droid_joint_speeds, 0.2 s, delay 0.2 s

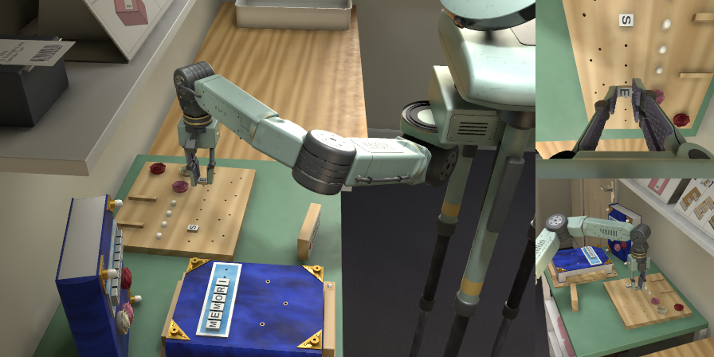R joints -53 112 84 96 68 94 -132, 734 14 99, 1 0 -100, 100 -5 1, 23. Torso joints 603. Base. Camera 473 1080 867, 8 -81 -58, -100 -10 -1

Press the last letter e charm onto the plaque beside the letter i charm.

[-0.61, -0.03, -0.16, 0.11, -0.01, 0.10, 0.45, 1.00, 0.000, 0.000, 0.000, 0.00]
